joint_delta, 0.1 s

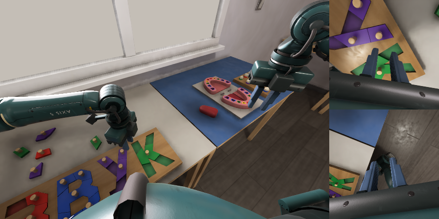R joints 86 79 -62 122 -78 111 77, 341 -346 237, 0 0 -100, -53 -85 0, 24. L joints 85 29 -93 112 -96 87 -32, 385 71 76, 0 1 -100, 90 -43 0, 24. Torso joints 296. Base. Camera 110 -15 488, 71 -14 -69, -19 -98 0

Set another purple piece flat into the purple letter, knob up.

L502593502493507495374500 B500500500
